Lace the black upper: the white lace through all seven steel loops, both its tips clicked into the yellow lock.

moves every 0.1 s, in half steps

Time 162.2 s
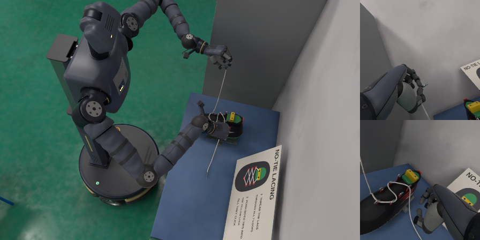C561 R560874441502599513599496511004t517533606i518561608m506543574r490540566l479539560e480835373 L568829502562561451436575513000t518463606i520448608m506456568r490459560l478460555e488814601

L469592490505508503500
L473590487505506503500
L477588483503506502500
L492584476500508500500e501550479
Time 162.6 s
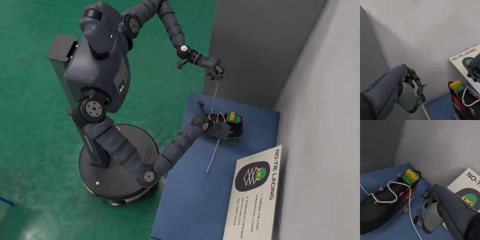C561 R560874441502599513599496511004t517533606i518561608m506543574r490540566l479539560e480835373 L562849499559564450435574519000t518463606i520448608m506456568r490459560l478460555e485822600

L508580465498508499500e510558469
L520578458496508500500e512568458
R501500498 L523574456494508498500e510572452
L520570458494508498500e506566454
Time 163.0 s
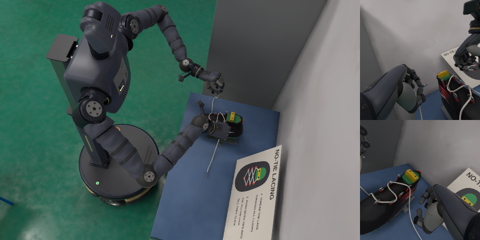C561 R561874441502599513599496511004t517533606i518561608m506543574r490540566l479539560e480835373 L565866490556562445437575521000t518463606i520448608m506456568r490459560l478460555e487837591

L512566463496506500500t501497499e502556456
L503556466496506500500i500502499m500500499r500499499l501500499
L494544468
L491530473
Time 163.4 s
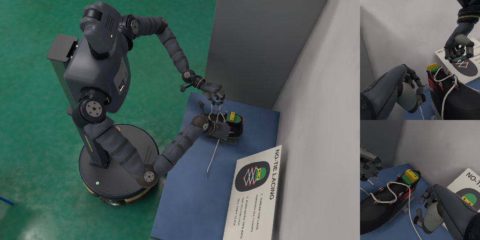C561 R561874441502599513599496511004t517533606i518561608m506543574r490540566l479539560e480835373 L566879482554560440438576521000t518463606i519448608m506456567r490458560l479460554e486848582

L489516476500500500500
L489506484
L493502488
L497500493
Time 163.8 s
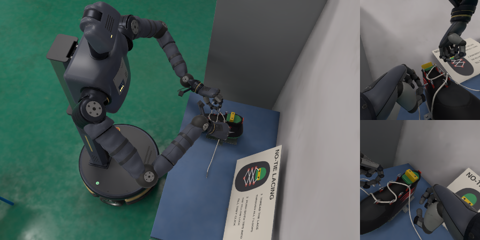C561 R561874441502599513599496511004t517533606i518561608m506543574r490540566l479539560e480835373 L564881478553560440438576521000t518463606i519448608m506456567r490458560l479460554e486850580

L498500496
hold
hold
hold
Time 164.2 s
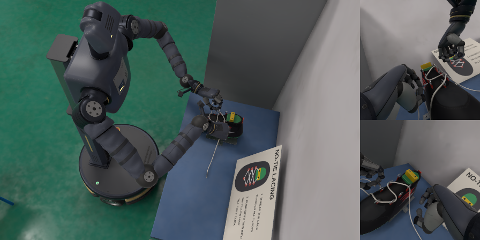C561 R561874441502599513599496511004t517533606i518561608m506543574r490540566l479539560e480835373 L563881478553560440438576521000t518463606i519448608m506456567r490458560l479460554e486851579

hold
hold
hold
hold
